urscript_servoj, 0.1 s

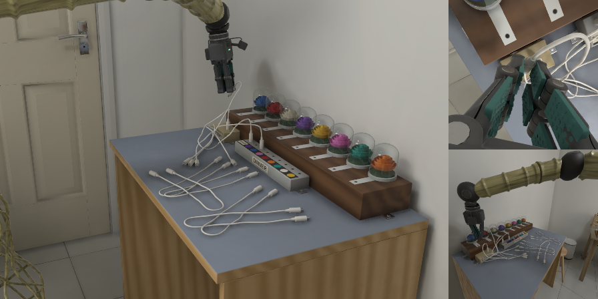R joints 100 -6 64 63 102 73 -84, 854 237 168, 14 -9 -99, -50 -86 0, 11. Torso joints 713. Base. Camera 460 -1413 591, 22 91 -35, 97 -22 1
servoj([1.7439, -0.1020, 1.1240, 1.0913, 1.7788, 1.2700, -1.4691])
rq_move(231)
set_torso([0.713])
set_base([0.000, 0.000, 0.0000])

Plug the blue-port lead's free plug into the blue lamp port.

servoj([1.7419, -0.0919, 1.0878, 1.1423, 1.6768, 1.1545, -1.7013])
rq_move(255)
set_base([0.000, 0.000, 0.0004])
